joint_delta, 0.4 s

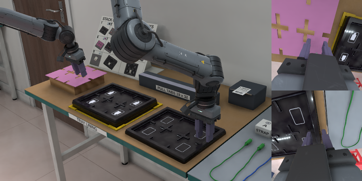R joints -37 33 19 91 -55 -43 49, 158 -488 48, 0 0 -100, -2 -100 0, 32. L joints -45 30 -16 120 -1 -57 36, 184 251 99, 23 0 -97, 2 -100 0, 38. Torso joints 653. Base. Camera -727 -1087 732, 62 66 -42, 70 -71 -7

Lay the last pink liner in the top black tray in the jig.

L472532630475384608570500
